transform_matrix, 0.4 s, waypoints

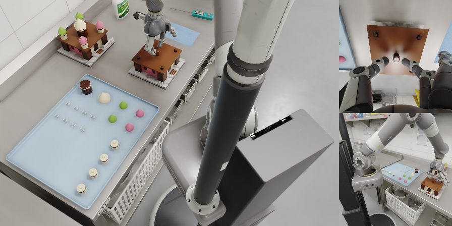R 634 -66 135, 1 0 -100, 53 -85 1, 34, tips 0 -30 176, 30 113 166, 0 27 178, -30 111 167. Base. Camera -227 360 1031, 49 -28 -83, -49 -87 1
matrix: 0.847 0.531 0.007 0.634 0.531 -0.847 -0.005 -0.066 0.003 0.008 -1.000 0.135; gripper: 0.034; thumb: 0.000 -0.030 0.176; index: 0.030 0.113 0.166; middle: 0.000 0.027 0.178; ring: -0.030 0.111 0.167
base: 0.000 0.000 0.000

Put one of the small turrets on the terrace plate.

matrix: 0.763 0.647 0.011 0.588 0.647 -0.763 -0.004 -0.010 0.006 0.010 -1.000 0.167; gripper: 0.042; thumb: 0.000 -0.034 0.176; index: 0.030 0.125 0.157; middle: 0.000 0.032 0.178; ring: -0.030 0.124 0.157
